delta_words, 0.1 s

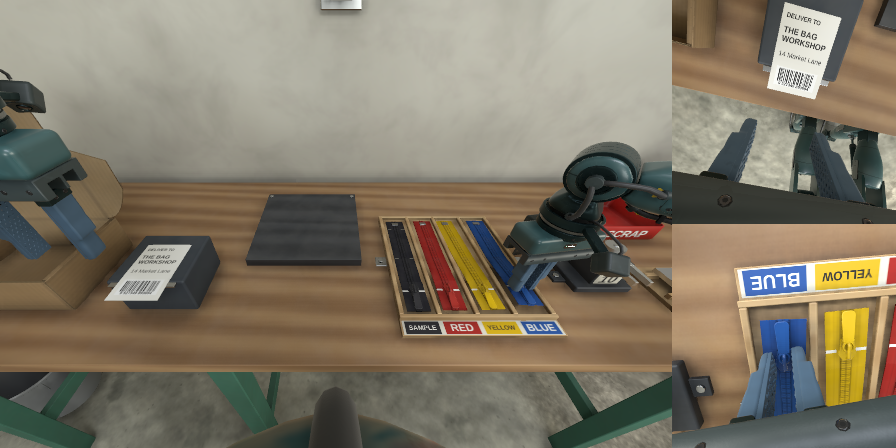R 323 357 282, -1 100 -2, -99 -1 -15, 16. L -301 196 205, -1 100 0, 100 1 1, 52. Base. Head 0 39. Camera 1192, 0 63 78, 100 0 0

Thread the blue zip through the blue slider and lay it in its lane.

R left 1 down 4 tipaway 0 close 5 L right 0 B500500500 E501500
